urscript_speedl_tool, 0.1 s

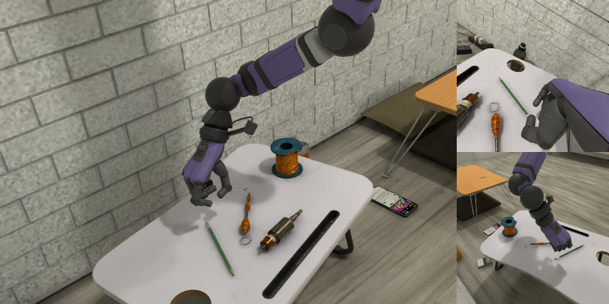R -92 663 822, 18 98 -10, -73 7 -68, 5, tips 17 30 104, 18 65 105, 6 36 87, -9 31 78, -18 32 70. Base. Camera 997, -5 54 84, 100 10 0

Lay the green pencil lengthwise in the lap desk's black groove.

speedl(in_tool([0.044, 0.063, 0.015, -0.30, 0.33, 0.53]), a=5)
rq_move(240)
set_thumb([0.000, 0.000, 0.000])
set_index([0.000, 0.000, 0.000])
set_middle([0.000, 0.000, 0.000])
set_ring([0.000, 0.000, 0.000])
set_little([0.000, 0.000, 0.000])
set_base([0.000, 0.000, 0.00])
